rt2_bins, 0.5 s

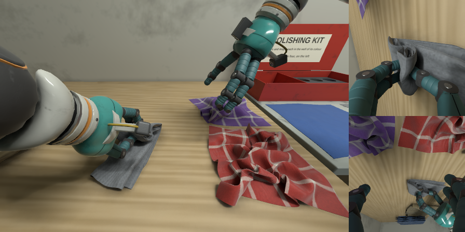R 483 -100 945, 0 50 -86, -100 -1 0, 125, tips 0 -72 145, 12 70 147, -12 70 146. L 423 99 859, 67 -14 -73, -71 15 -69, 8, tips 0 12 145, 12 -14 147, -12 -13 147. Base. Head 0 33. Camera 197 0 1055, 84 0 -54, 0 -100 0

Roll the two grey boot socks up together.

0 128 128 128 128 128 128 1 128 128 128 128 128 128 128 128 128 125 128 127 128 130 128 255 128 130 129 128 126 129 128 126 129 128 128 128 128 128
